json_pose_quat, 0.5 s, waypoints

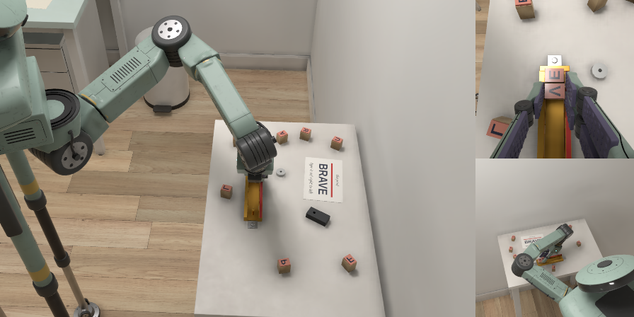R 665 -92 50, 20 48 -85, 93 -38 0, 25. Base. Camera 313 -937 1052, 24 65 -72, 94 -34 0
{"arm": {"position": [0.665, -0.092, 0.050], "rotation": [0.151, -0.799, -0.537, -0.224], "gripper": 0.025}, "base": [0.000, 0.000, 0.000]}

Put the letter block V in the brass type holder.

{"arm": {"position": [0.666, -0.090, 0.046], "rotation": [0.150, -0.801, -0.535, -0.224], "gripper": 0.022}}
